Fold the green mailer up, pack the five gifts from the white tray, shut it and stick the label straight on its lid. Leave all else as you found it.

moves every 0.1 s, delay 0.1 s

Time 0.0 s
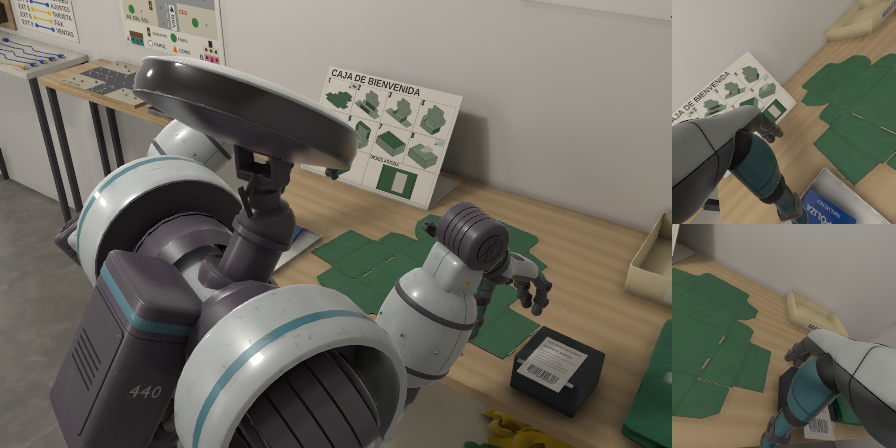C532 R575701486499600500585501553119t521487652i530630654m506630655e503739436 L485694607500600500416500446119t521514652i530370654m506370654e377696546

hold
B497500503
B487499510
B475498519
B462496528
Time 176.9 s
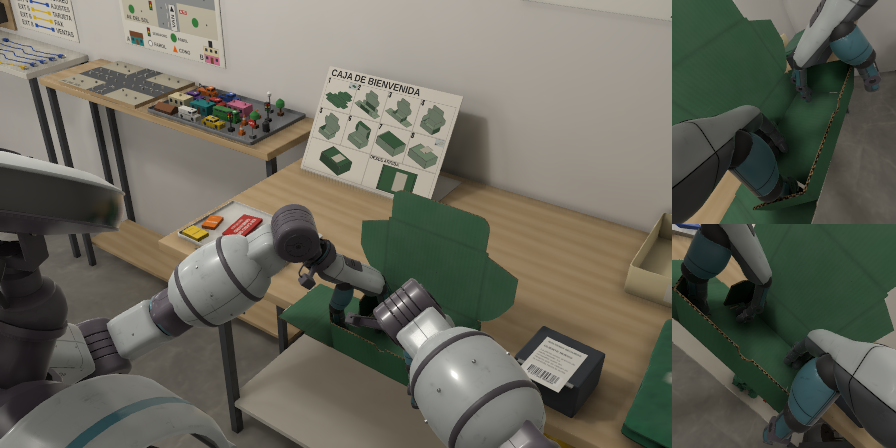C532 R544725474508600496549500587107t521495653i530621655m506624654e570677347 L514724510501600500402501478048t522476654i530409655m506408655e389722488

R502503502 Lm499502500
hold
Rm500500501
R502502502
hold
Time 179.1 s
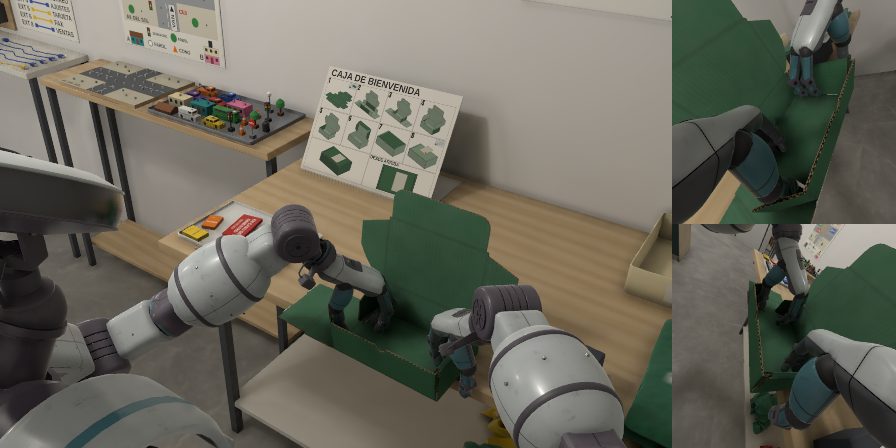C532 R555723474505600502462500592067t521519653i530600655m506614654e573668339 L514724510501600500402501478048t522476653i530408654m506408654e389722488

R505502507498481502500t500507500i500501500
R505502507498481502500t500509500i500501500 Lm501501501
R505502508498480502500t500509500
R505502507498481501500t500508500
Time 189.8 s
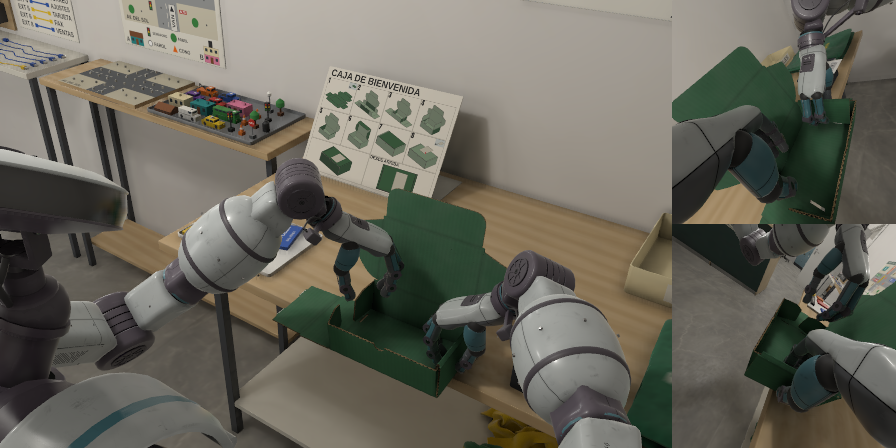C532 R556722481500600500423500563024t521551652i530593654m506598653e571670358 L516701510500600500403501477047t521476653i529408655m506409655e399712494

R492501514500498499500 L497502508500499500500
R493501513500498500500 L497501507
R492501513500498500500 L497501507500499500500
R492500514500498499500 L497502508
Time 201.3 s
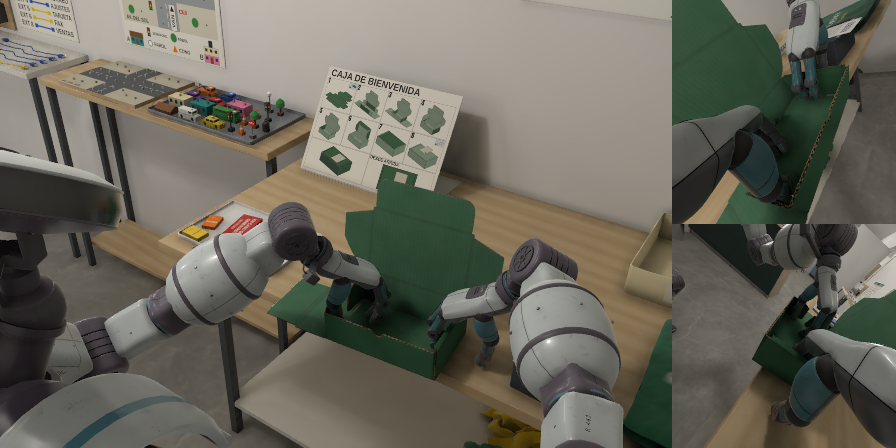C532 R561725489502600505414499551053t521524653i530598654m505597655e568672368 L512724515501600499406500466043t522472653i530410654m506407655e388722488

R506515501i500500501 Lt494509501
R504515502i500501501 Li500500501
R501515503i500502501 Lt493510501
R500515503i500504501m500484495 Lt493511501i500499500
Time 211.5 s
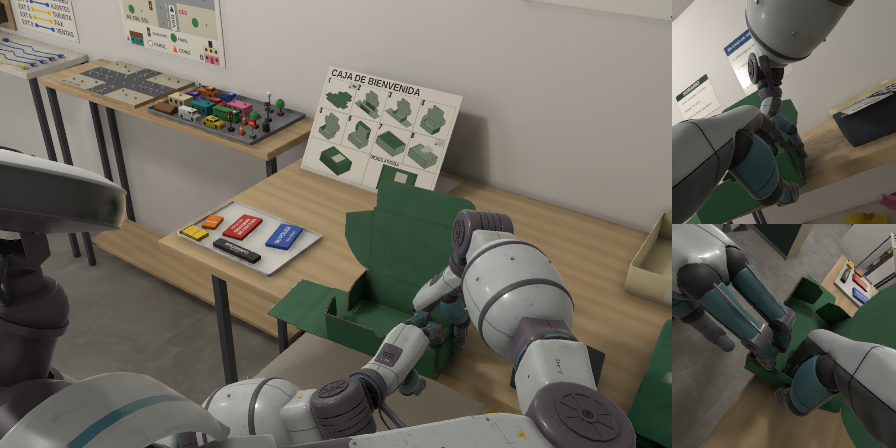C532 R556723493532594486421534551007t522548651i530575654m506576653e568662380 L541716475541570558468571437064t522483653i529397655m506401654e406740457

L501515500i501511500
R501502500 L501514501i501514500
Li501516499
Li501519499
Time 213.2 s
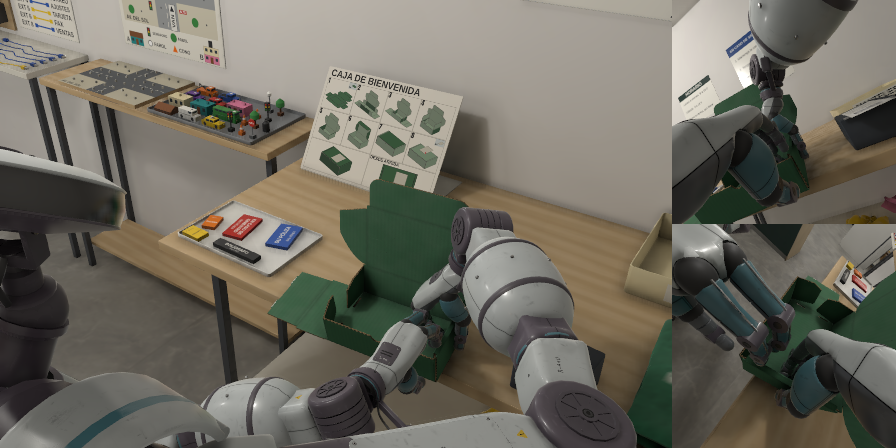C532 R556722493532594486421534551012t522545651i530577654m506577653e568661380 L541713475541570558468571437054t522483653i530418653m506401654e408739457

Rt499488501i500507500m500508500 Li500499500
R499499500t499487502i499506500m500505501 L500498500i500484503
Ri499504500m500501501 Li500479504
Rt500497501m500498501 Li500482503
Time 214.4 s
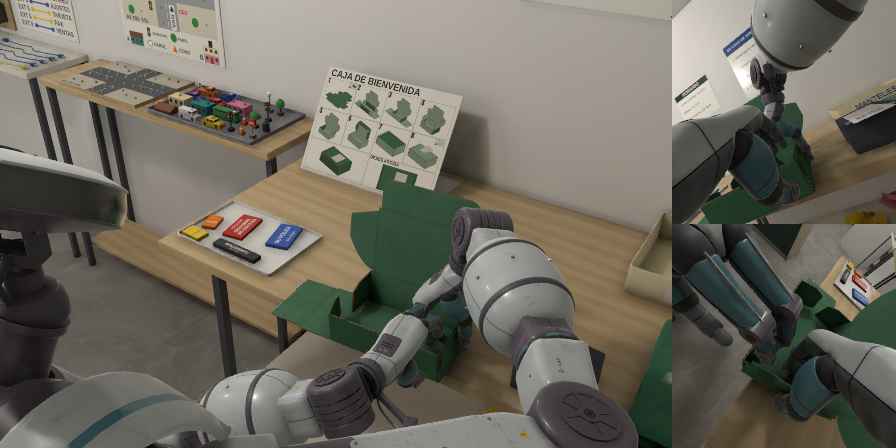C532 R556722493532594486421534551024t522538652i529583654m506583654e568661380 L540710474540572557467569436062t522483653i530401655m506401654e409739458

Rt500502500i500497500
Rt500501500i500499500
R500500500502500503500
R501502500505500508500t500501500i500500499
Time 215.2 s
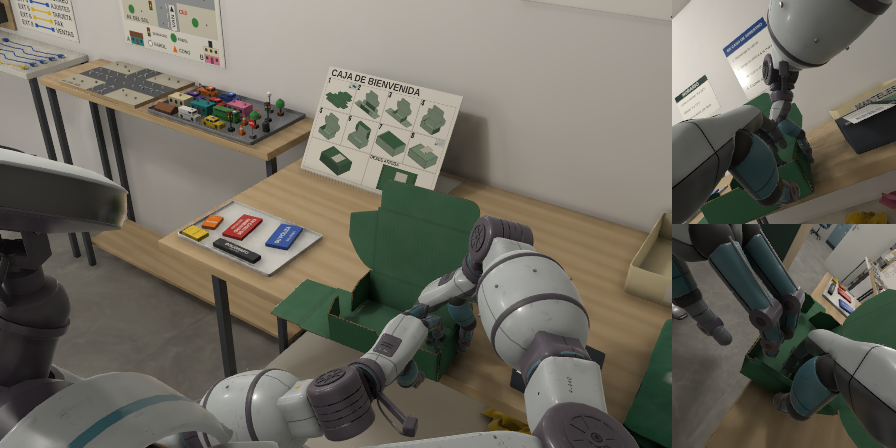C532 R556724494513599498417512554024t521538653i529582653m506582654e568668373 L541710474540572557467569436062t522483653i530401655m506401654e409739457

R502510500506499511500i500500501 L510506504
R501507500504500506500e500507495 L508508503500501500500
Ri500501501 L504509502
Rt500502500 L501510501500501500500
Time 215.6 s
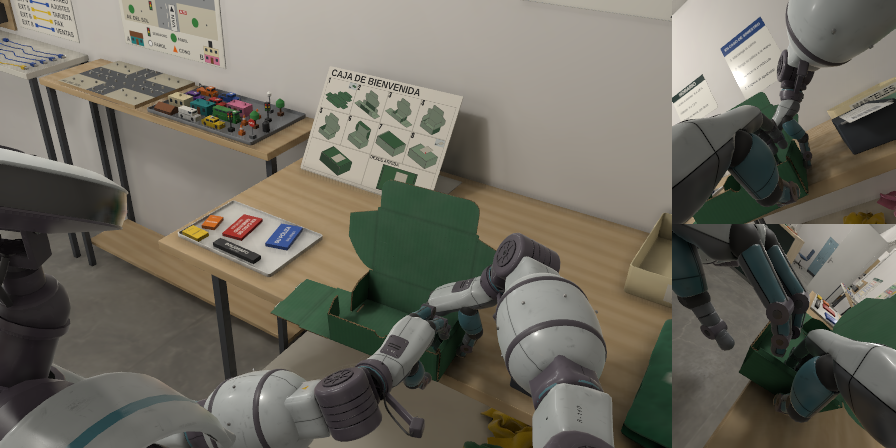C532 R556725494503600505416500554024t521538652i529581654m506582654e568671370 L544713475541572556466569437062t522483653i530401655m506401654e410739457

L500512500
Rt501503500i500502501 L500512500e495502501
L500513500e495502501
Rt501503499i500503501 L500516501e495502499
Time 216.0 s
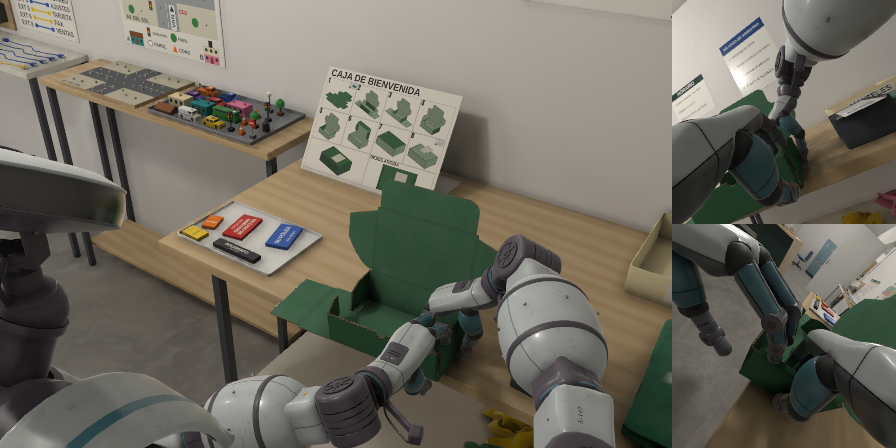C532 R556725494503600505416500554023t521538652i529581654m506582654e568671370 L544716475542571557466570437064t522483653i530397654m506401654e408739457

Rt501503499 L501516502i499506500
Rt501503499 Li499510500
Li499514500
Li499516500
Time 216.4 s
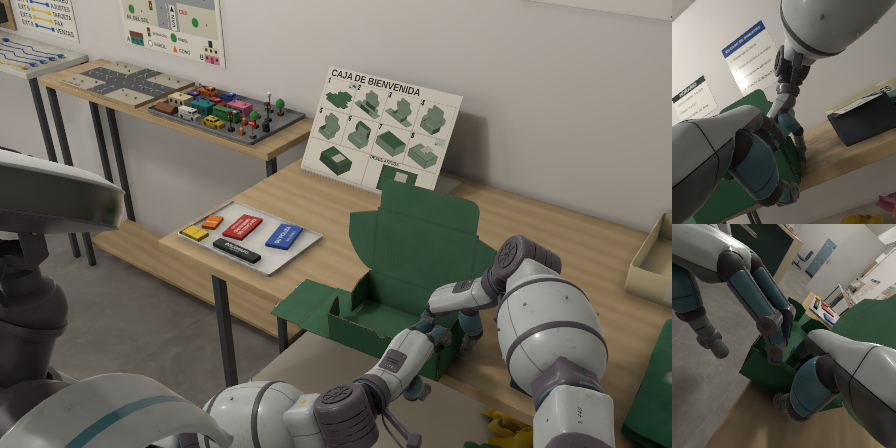C532 R556725494503600505416500554023t521538652i529581654m506582654e568671370 L543718474543570558467571438067t522483653i530391654m506401654e407740457

Rt501503499i500503500 Li499518500
Li499520500
Ri500504500 Li499521500
Ri500504501 Li499522500
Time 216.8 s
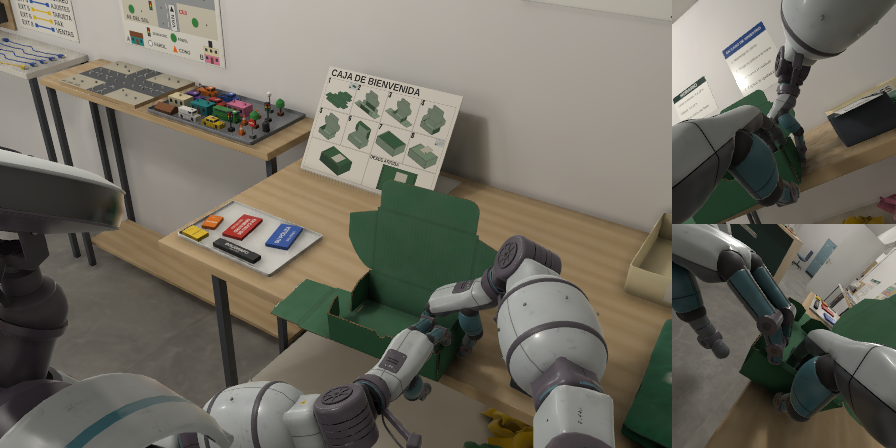C532 R556725494503600505416500554023t521539652i529582653m506582654e568671370 L543717474543569558467572439066t522483653i530393654m506401654e407740457

R500504502t501497502i501506502m500500501 Li499524499
R500500503499499500500t500499501i501503501 Li499525499
R500495505t501504499i500499500m500499499 Li499526498
R501495504t501513496i500491498m500496498 Li499526498
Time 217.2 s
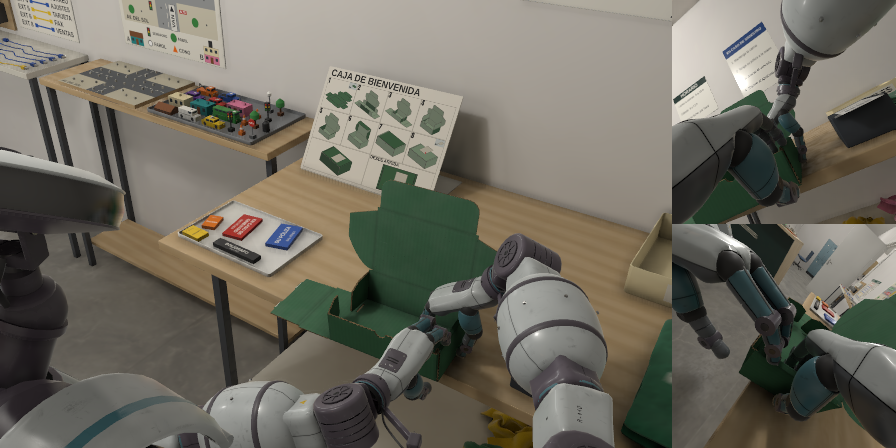C532 R556724494503600505415500553027t522537653i530585654m506583655e568671372 L544717475543569558467572439066t522483653i530395655m506401654e407740457

R502497502t502522493i500486496m500493497 Li499527497
Rt502522493i500488497m500493498 Li499528497
R501499501t502520494i500491498m500494499 Li499528496
Ri500492498m500494499 Li500528496
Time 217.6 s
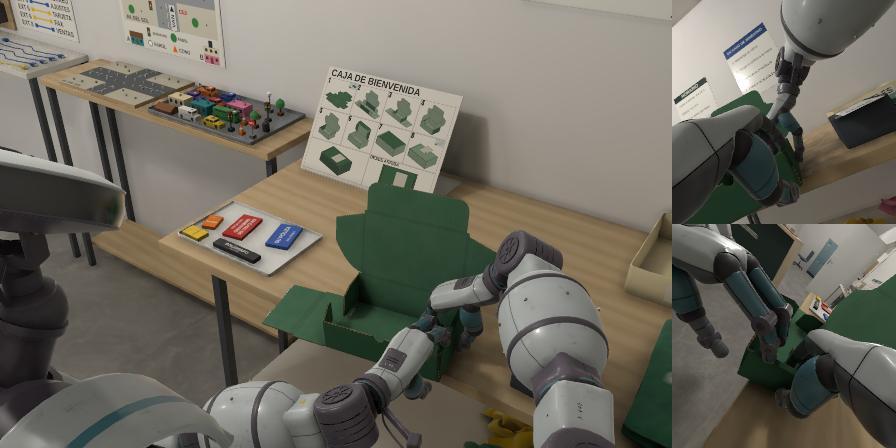C532 R557723494503600505415500553008t522547650i530574652m506577653e568671372 L543716474544569558468572439064t522484653i529398655m506401654e407740457

R501499501m500494498 Li500528496
R501500502t502515495i499492498m500493498 Li500528496
Rt502516495i499492498m501493498 Li500528495
Ri499492498m501493498 Li500529495
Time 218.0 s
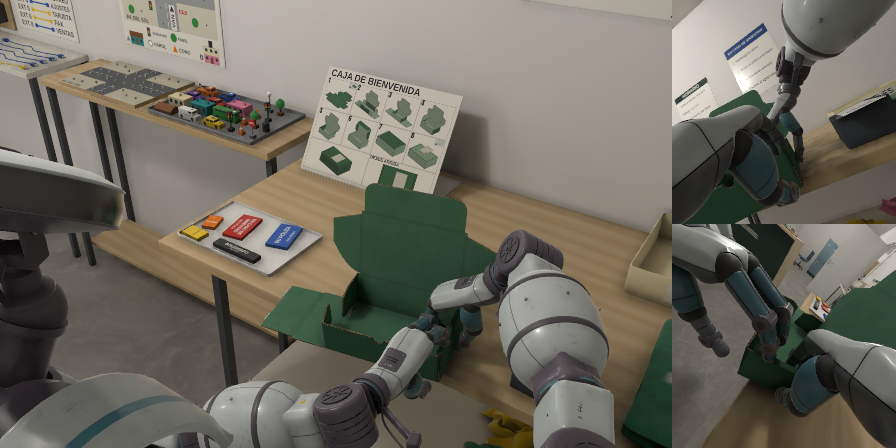C532 R557723494503600505415500553005t522548651i529573652m506575653e568671372 L543716475544568559468573439064t522483653i530399655m506401654e407740457

Rt502516494i500491497m501492498
Rt502517494
Ri500490497m500491497 Li499529495
Rt502518494
Li499530495
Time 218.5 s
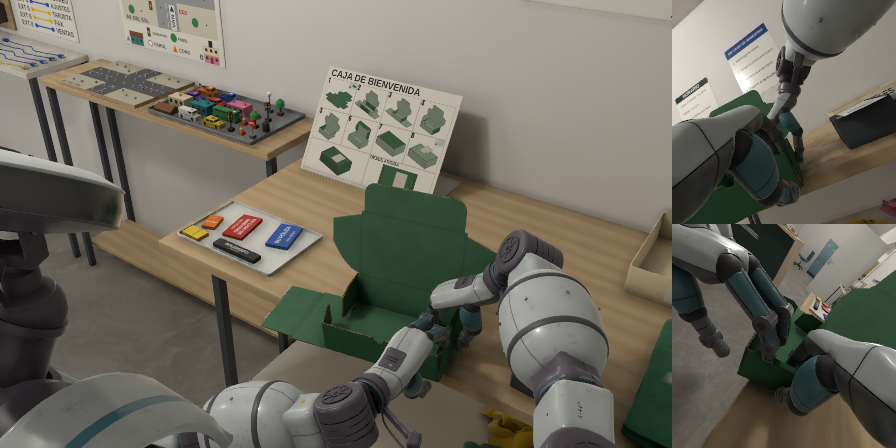C532 R557723494503600505415500553005t522548651i530572653m506575654e568671372 L543716475544568559468573439063t522483653i530399655m506401654e407740457

hold
R501503502 L501516502i500531495
R501506502 L501517502i500531494
R501508502t502519493i500490496m500490496
R501509502 Li499532494
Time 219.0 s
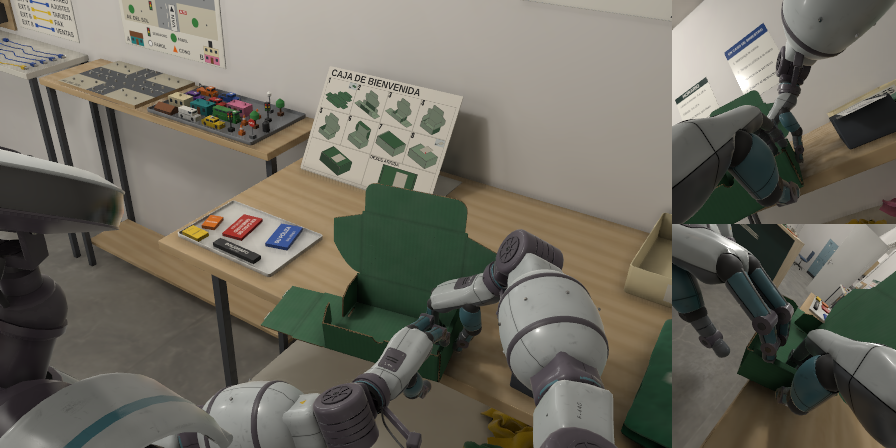C532 R557723494503600505415500553004t522548652i530572653m506574654e568671372 L543716475544568559468573439064t522483653i531398655m506401654e407740457

Li499533494
R501508501
L501516501i498534493
hold
Li498535493
hold
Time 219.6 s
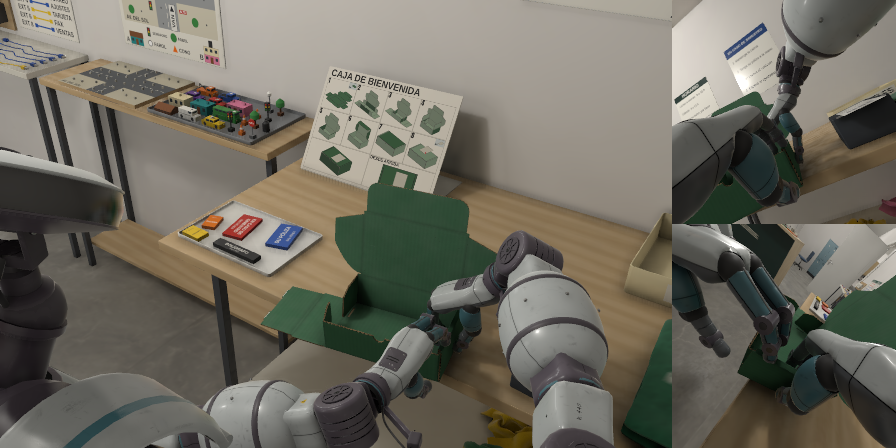C532 R557724494503600505415500553004t522548652i530571653m505574654e568671372 L544717475544569558468572439064t522483653i530398655m506401654e407739457

L500515502i499536493
L500505501i499536492
L499491501i499537492
L491475499e507496505
R501506501 L481463497i499524493e504494508
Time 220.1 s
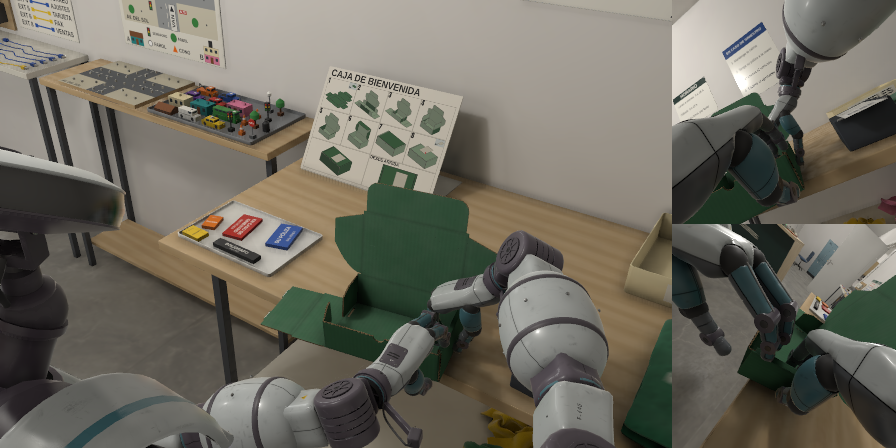C532 R557724494503600505415500553004t522548652i530572653m505574654e568671372 L543713475543570557466571438054t522483653i529417652m506401654e408739458

R500503501 L475453496i500499500e504493509
R499500500500502500500 L476451496i501478507e507492508
R498499499500504500500 L484468497i501472507e506495506
R497499497500505500500t502518493m501489495 Li501477504
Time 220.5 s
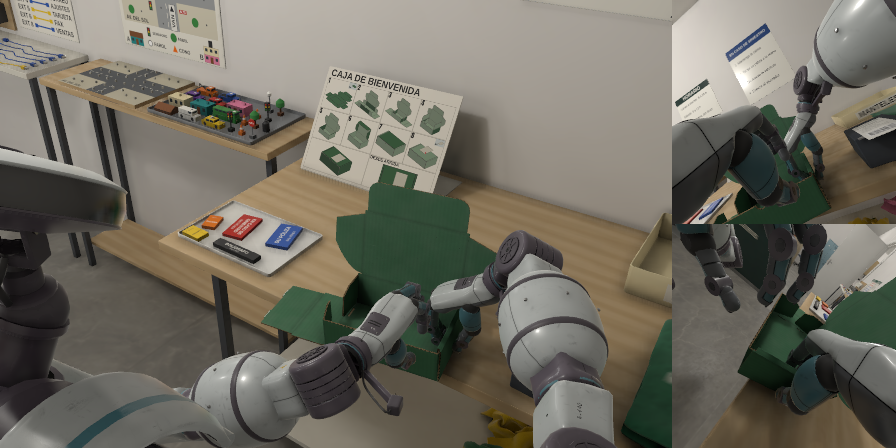C532 R557724494503600504416500554004t522548652i530572653m505574654e568671371 L534694474542571556466570437053t522483653i529419653m506401654e410736462

R497500497500506500500 L499499500i500487501
R497500497500507500500 L500500500i500494500
R496500497500507500500
R496500497501506500500e503498491
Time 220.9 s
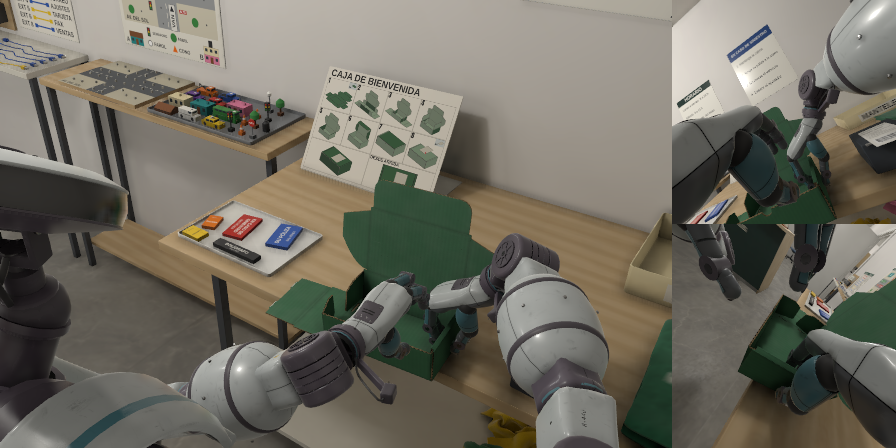C532 R555723493503600504421500562004t522548652i530572653m506574654e569671367 L533693473541572556465569437062t522483653i530401655m506401654e411736462

R496501497501506500500e503497491
R497501497500506500500
R497501498500504500500
R499500500
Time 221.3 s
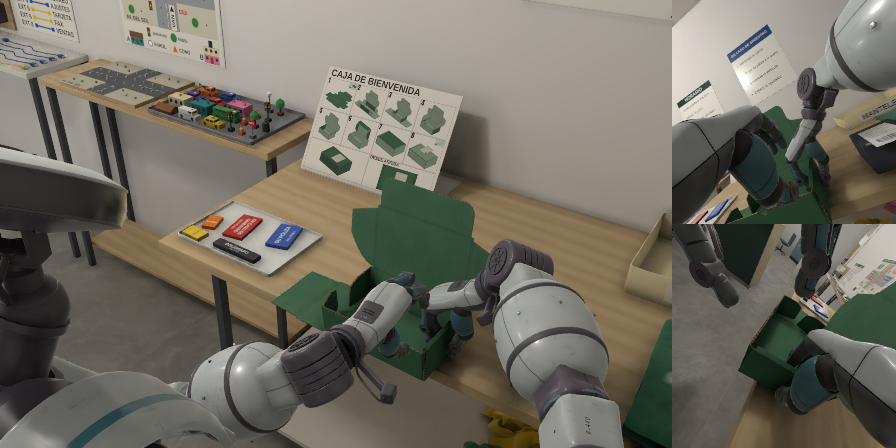C532 R554723492504600503427501568004t522548652i530572653m506574654e570670364 L533693473541572556465569437062t522483653i530401655m506401654e411736462

hold
hold
Rt501516494i499492497
Rt501512496i499494498m500491495
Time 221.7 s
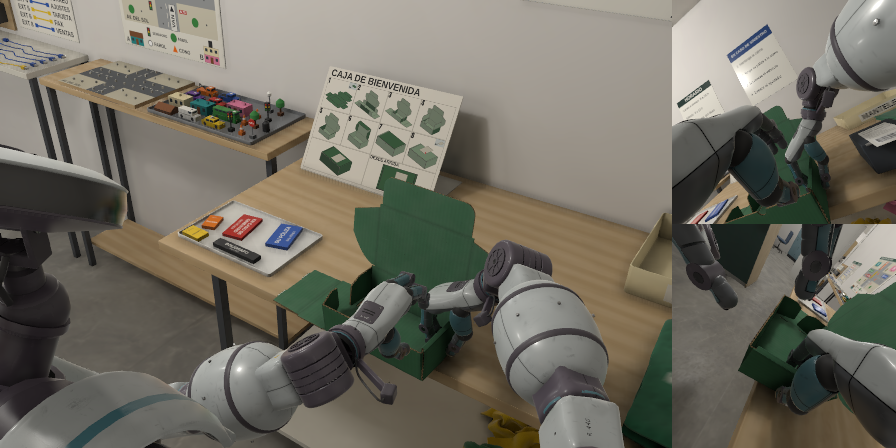C532 R554723492504600504427500568004t522548652i530572653m506574654e570670364 L533693473541572556465569437062t522483653i530401655m506401654e411736462

Rt500509497i500496499m500493497
R500499500t500503499i500498500m500497499
Rt500500499i501500500m500501500
Rt500499500
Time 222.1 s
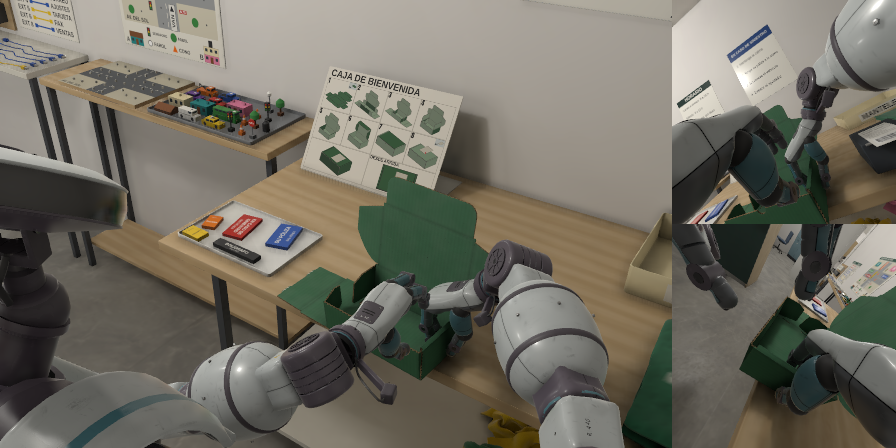C532 R554723492504600504427500568006t522547652i530573653m506574654e570670364 L533693473541572556465569437062t522483653i530401655m506401654e411736462

Ri500500499m500501500
Ri500501500m500501500
Rt500501500
Rt500497500i500504500m501505500
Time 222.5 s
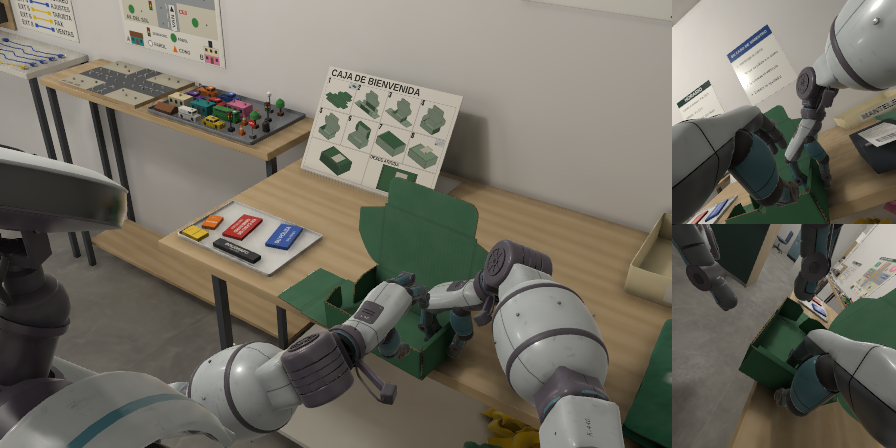C532 R554723492504600504427500568010t522545652i530575654m505576654e570670364 L533693473541572556465569437062t522483653i530401655m506401654e411736462

R500499500t499491500i500508500m501507500
Rt499489500i500510500m501507500
Ri499509501m500503501
Rt500497501
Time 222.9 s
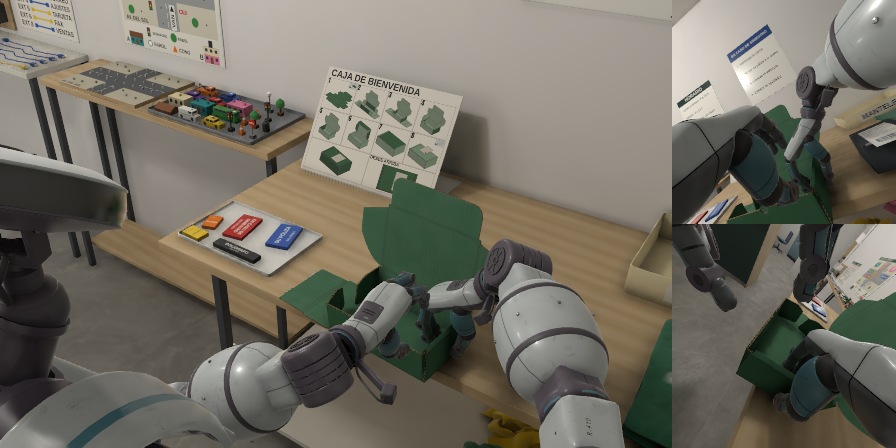C532 R554723492504600504427500568029t521534653i530585654m506583654e570670364 L533693473541572556465569437062t522483653i530401655m506401654e411736462

Rt500496501i500501501m499502501
Rm499503500
Ri500498500
R500500500i500499500m500502500
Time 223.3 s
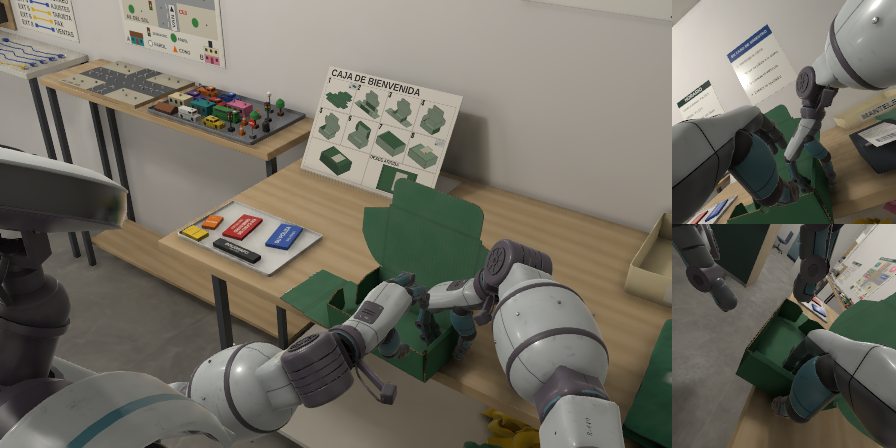C532 R554723492504600504427500568035t521531653i530586655m505586655e570670364 L533693473541572556465569437062t522483653i530401655m506401654e411736462

Rm500501500
Ri500499500
Rm500499500
hold
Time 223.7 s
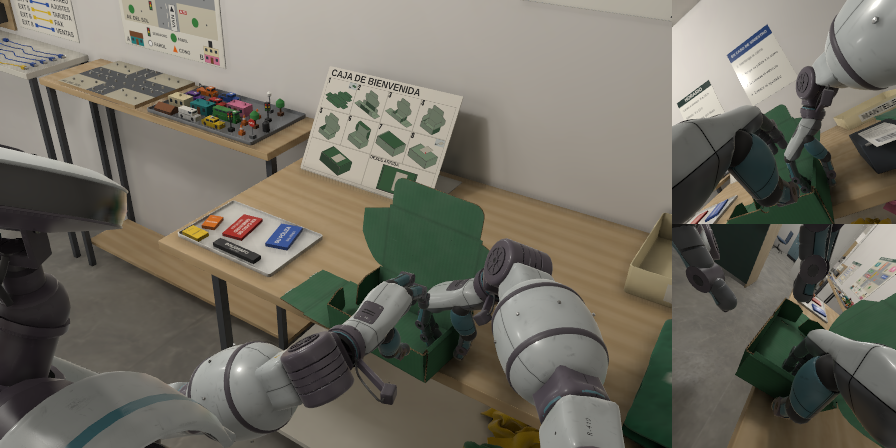C532 R554723492504600504427500568035t521531653i530586655m505587655e570670364 L533693473541572556465569437062t522483653i530401655m506401654e411736462

hold
R504501504i500499500
R508502508500499500500 L501503501499501501500t500501500i500499500m500498500
R509503510500498500500 L508516505492507506500t500503500i500497500m500497500
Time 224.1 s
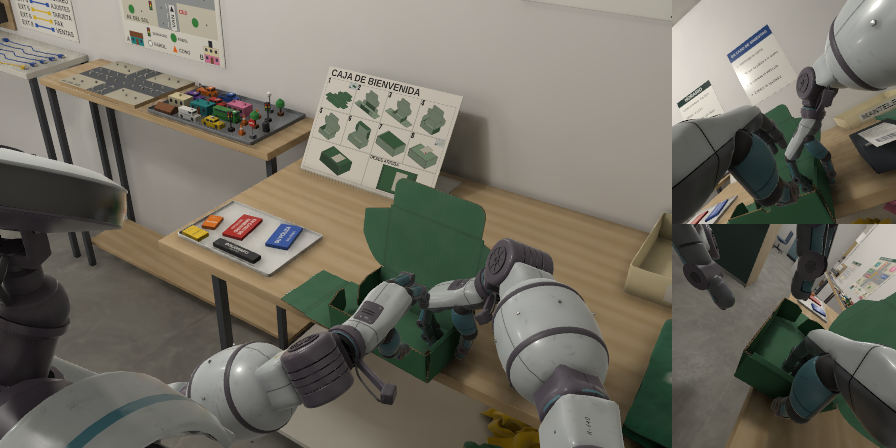C532 R555723494504600504427500568035t521531653i530585655m506586655e570670366 L533694473541572556465569437063t522484653i530401655m506401654e410736462

R508504510i500499500m500499500 L514530509485514510500t500501500i500499500m500499500e495498507
R506507507t500501500 L514533509485513510500t500503500i500497500m500498500e494498508
R502509503 L511528508490509506500e494499506
R501506500 L508523506495505503500
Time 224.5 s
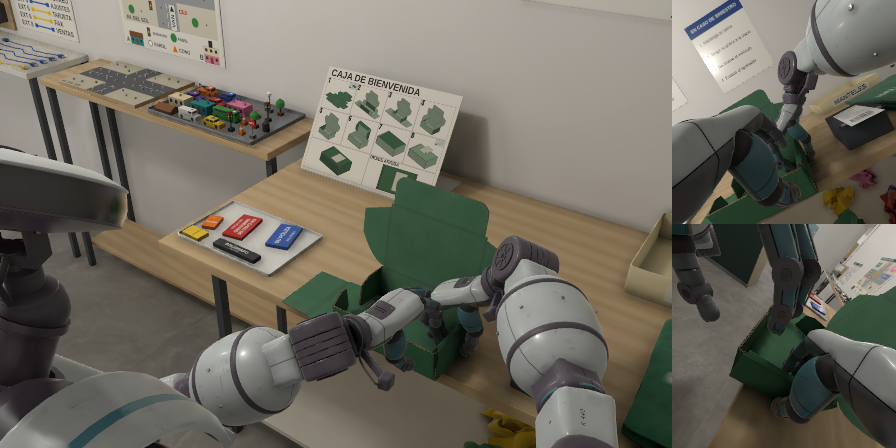C532 R557725497504600504426500567035t521530654i530584655m506585655e569671369 L539706476538585535447552433068t522486653i530398655m506398654e409735464

L505519506m500499500
L503512504
Rt501502499
Rm501499499
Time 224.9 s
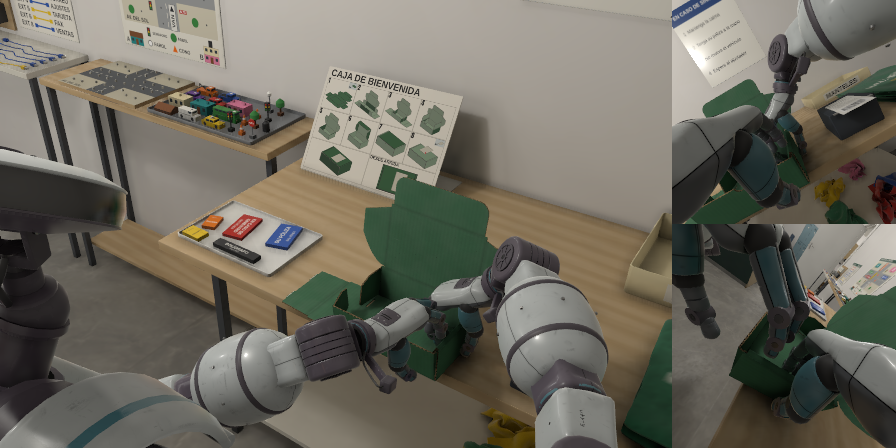C532 R557725496503600505426499567034t521530653i530585655m506585654e569671369 L540711477538586533445550433070t522487653i530397655m506397654e407736464

hold
L501500500
Rm500499500 L505501498500498500500
L508502497500495500500
L507505496
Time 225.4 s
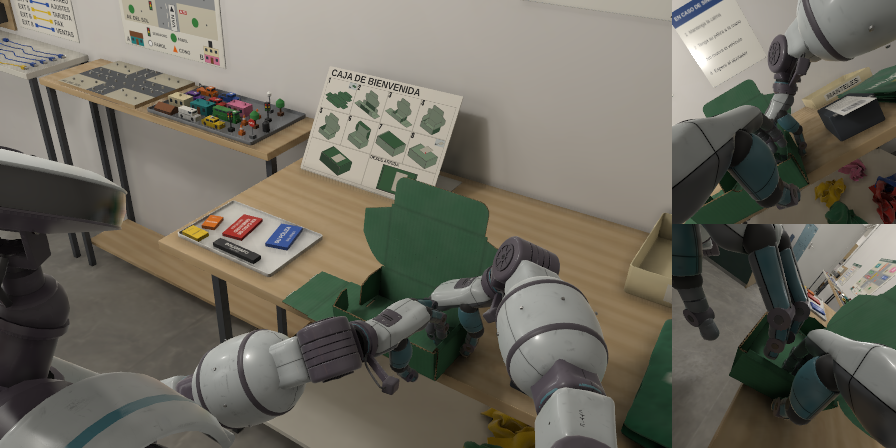C532 R557725497503600505426499567034t521530653i530584655m506585654e569671369 L541711476537586534447550432070t522487653i530397655m506397654e409736462

Rt500503500 L504508498500497500500
L502510500
Rm499498500 L501512501
L500516501e493502501
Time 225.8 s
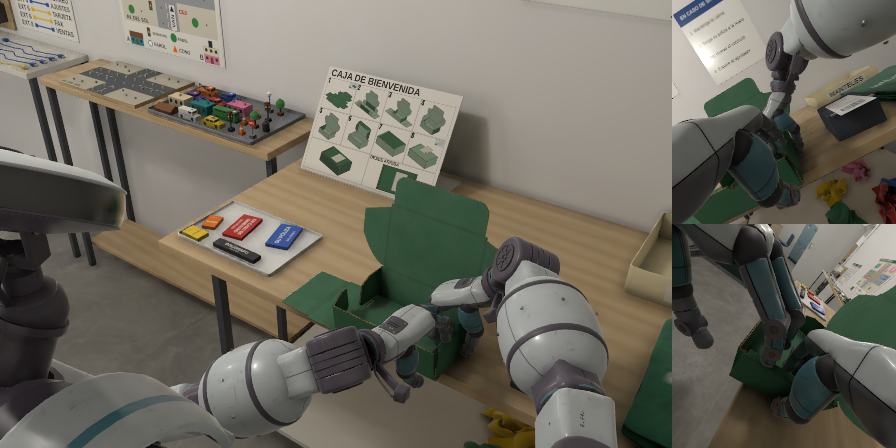C532 R557725496503600505426500567034t521531653i530585655m506585655e569671369 L542713475537585536450551431071t522487653i530395654m506397654e410737460

Ri501500500 L501518502i500503500
L502517503i500506501
Li500508501
Li501510501
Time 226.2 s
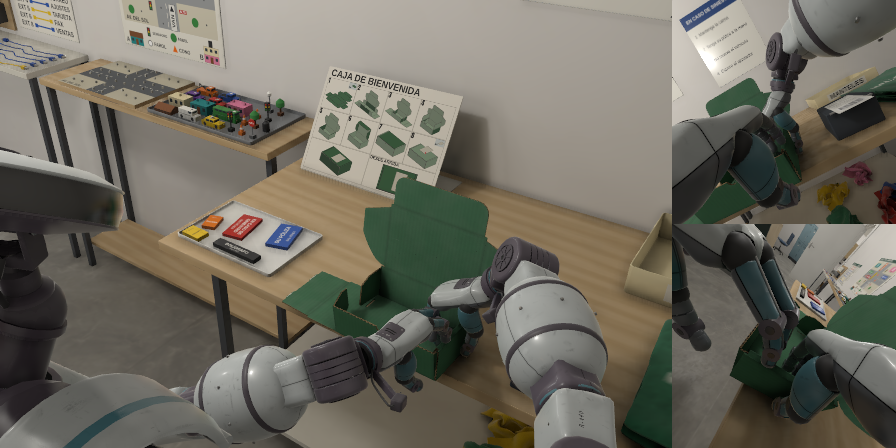C532 R557725496504600505426500567034t521531653i530585654m505585655e569671369 L542715475539584538451554432074t522487653i529390654m506397654e408738460

Rt501503500m501499499 Li501512501
R501504500499499500500t501502500i500499500 Li501514501
R502500499499496500500t501504500m500498500 Li500515501
R503496499499494500500t501508498i500496499m500497499 Li500516501
R505496499t502516496i499491498m500494499 Li500517500
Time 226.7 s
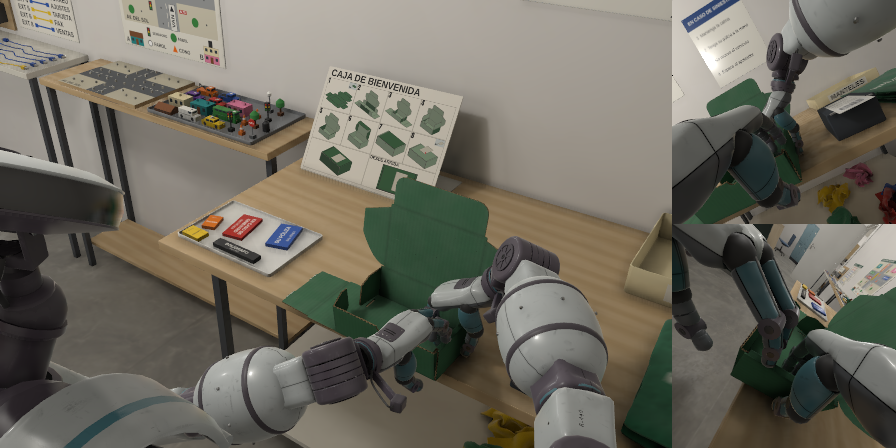C532 R558724496504600504423500564032t521532653i530585655m506584655e568671370 L542715475540584538451554432073t522487653i530391654m506397654e408738460

R505498499t502523493i499485496m500492497 Li500517500
R505501498t502522493i499486496m500492497 Li500518500
R505500498t502520494i500486496m500492498 Li500519500
R505499499 Li500519500
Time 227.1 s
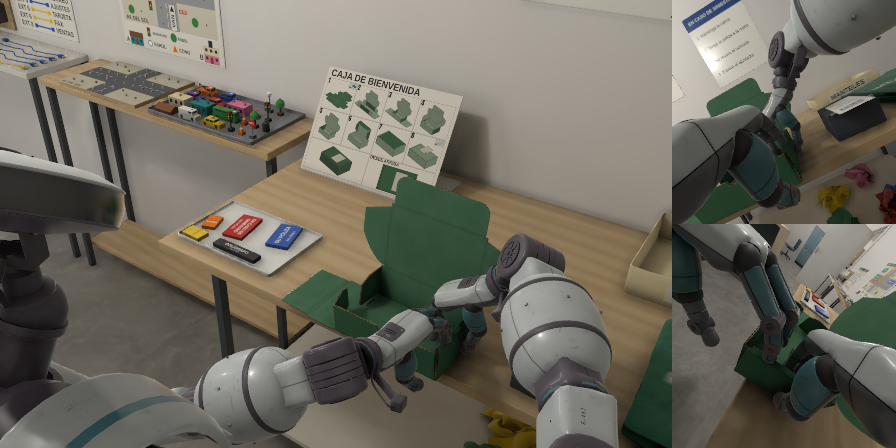C532 R559724495503600504422500563017t521541651i529579653m506579653e569671369 L542715475540583538451554432072t522487653i530392655m506397654e408738460

R505499499i500486496m501493498 Li500520499
Rt501517495i500485496m501492498 Li500521499
Rt501518494i500484495
Li499522499
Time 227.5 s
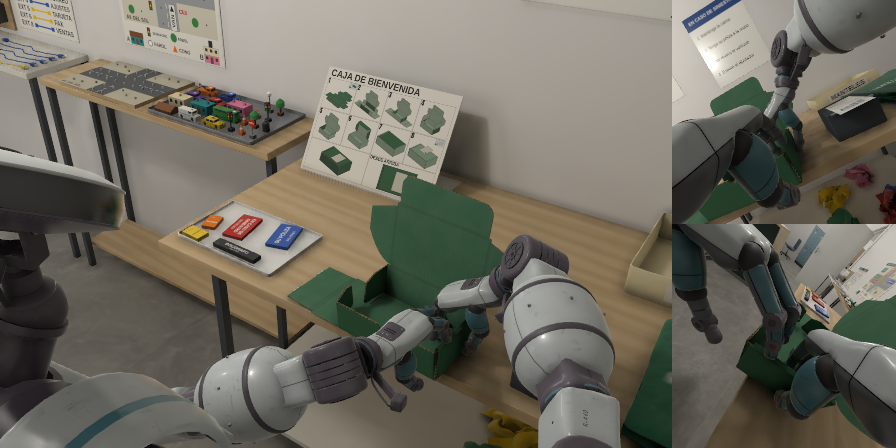C532 R560724494504600504422500563015t522543652i530578654m506577654e569671369 L542714475540583538451555432072t522487653i531393655m506397654e408738460

Rt500519494i500483495m500492497
Li499523498
Li499524498
hold
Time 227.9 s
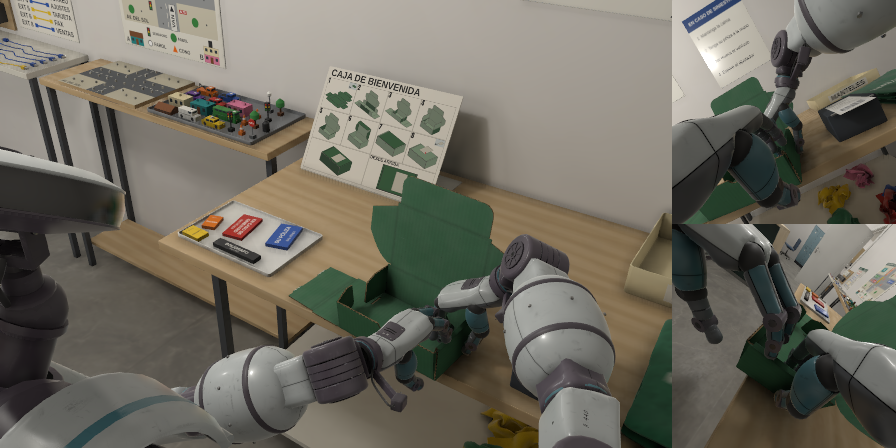C532 R560723494504600504422500563014t522543652i530577654m506577654e569671369 L542714475540583538451555432072t522487653i530394655m506397654e408738460

Li499525498
hold
R501499500 L501512502i500526498
L501508502i500526497
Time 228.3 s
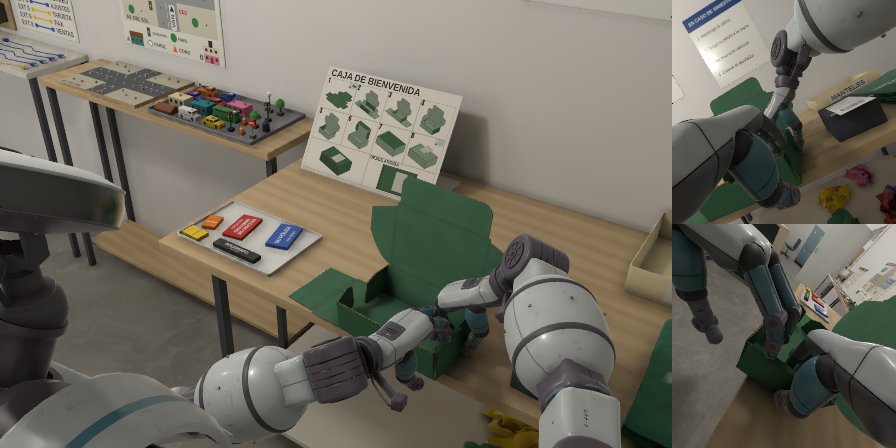C532 R560723494504600504422500563014t522543652i530577655m506577654e569671368 L542714475540583538451555432071t522487653i530395655m506397654e408738460

L501505502
L501503501i499523497
L501504500
Li499518497
